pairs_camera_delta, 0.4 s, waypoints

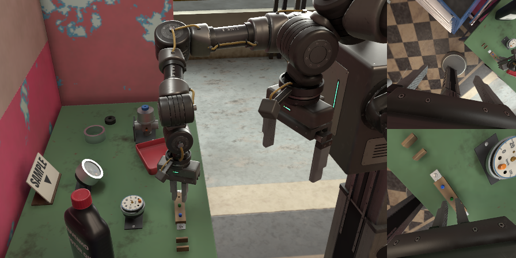R -40 193 1202, 0 84 54, -96 -15 24, 19. L 173 48 743, 1 84 54, -53 -46 72, 110. Base. Camera 862, -1 -84 -54

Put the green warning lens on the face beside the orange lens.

R: position x=+0 y=+22 z=+14 rotation rx=+0.0 ry=+0.0 rz=-0.2 | L: position x=-1 y=+0 z=+0 | base forward=+0 left=+0 turn_left=+0.0
